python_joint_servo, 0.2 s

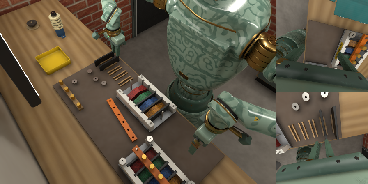R joints 100 77 -93 140 -127 105 30, 347 -295 902, 0 1 -100, -1 -100 -1, 20. L joints 108 68 -90 128 133 -113 7, 403 282 956, 0 0 -100, 100 -1 0, 110. Torso joints 251. Base. Camera 738 325 1597, -37 -43 -82, -76 65 1
right.servo_j([1.752, 1.342, -1.630, 2.440, -2.211, 1.839, 0.528])
right.gripper.move(0.020)
left.servo_j([1.889, 1.181, -1.579, 2.236, 2.318, -1.980, 0.130])
left.gripper.move(0.110)
torso.move(0.251)
base.move(0.000, 0.000, 0.000)

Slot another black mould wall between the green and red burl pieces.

right.servo_j([1.726, 1.386, -1.648, 2.424, -2.235, 1.812, 0.484])
